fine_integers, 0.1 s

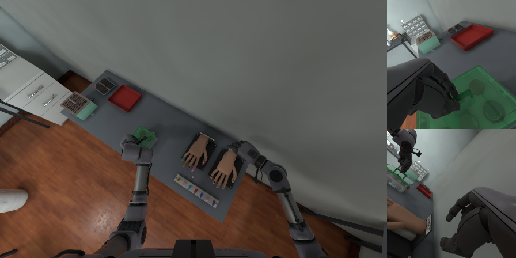R 381 -205 187, 45 38 -81, 50 65 58, 18, tips 15 24 124, 22 69 125, 5 44 74, -11 40 66, -27 37 60. L 446 344 104, 17 -9 -98, -59 -81 -3, 4, tips 15 -37 125, 21 -56 124, 5 -55 124, -12 -43 56, -28 -40 51. Base. Head 0 69. Camera 216 0 897, 36 0 -93, 0 -100 0
38115,-20513,18684,9272,25640,7740,1750,1474,2384,12391,2245,6907,12532,500,4362,7411,-1128,3981,6587,-2699,3737,5967,44603,34419,10352,29432,-9618,2919,378,1489,-3711,12512,2128,-5638,12424,500,-5542,12429,-1180,-4315,5589,-2779,-4039,5099,0,0,0,10,11993

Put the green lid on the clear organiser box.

38074,-20544,18705,9271,25643,7732,1737,1482,2382,12393,2227,6912,12530,500,4363,7422,-1149,3988,6556,-2701,3736,5976,44539,34372,11004,29438,-9624,2908,0,1985,-7218,10817,2034,-4239,11848,500,-4070,11654,-1171,-4324,5591,-2760,-4050,5100,-18,-11,2,13,11983
